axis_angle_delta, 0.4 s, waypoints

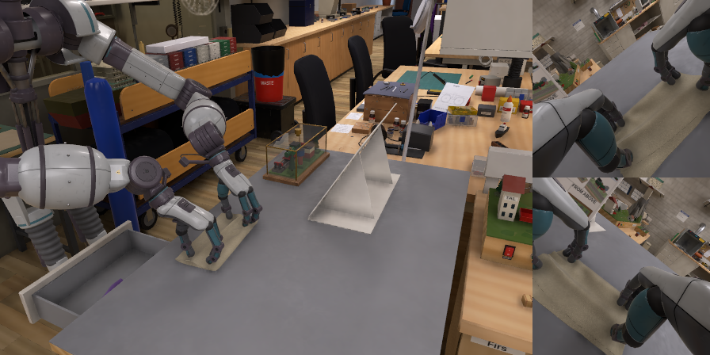R 724 -137 872, 3 0 -100, 99 15 3, 40, tips 22 27 153, 30 87 155, 6 88 154. L 726 55 871, 4 0 -100, -98 19 -4, 49, tips 22 -22 153, 30 -91 155, 6 -92 154. Base. Camera 1278 -839 1506, -41 80 -44, 90 44 -3

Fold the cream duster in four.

right position: -0.1 -0.1 -0.4; gripper: 4.4; thumb: -0.1 -0.4 0.1; index: 0.0 0.0 0.0; middle: 0.0 0.0 0.0
left position: -0.4 0.1 -0.3; rotation: 0.51 -0.85 -0.15 0.1; gripper: 6.4; thumb: -0.1 1.1 0.1; index: 0.0 -0.6 0.0; middle: 0.0 -0.4 0.0
base: 0.0 0.0 0.0
